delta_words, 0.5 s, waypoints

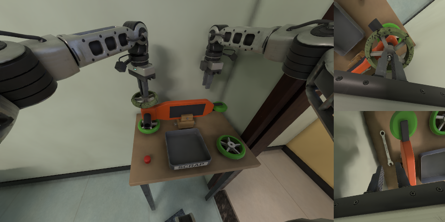R 198 259 513, 0 100 0, 14 0 -99, 27. L -97 247 416, 0 100 0, -71 0 70, 12. Base. Head -11 40. Camera 468, 0 64 76, 100 0 0

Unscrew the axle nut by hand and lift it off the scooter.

R right 0 tipaway 0 open 1 L right 1 away 1 ccw 67 close 12 B500500500
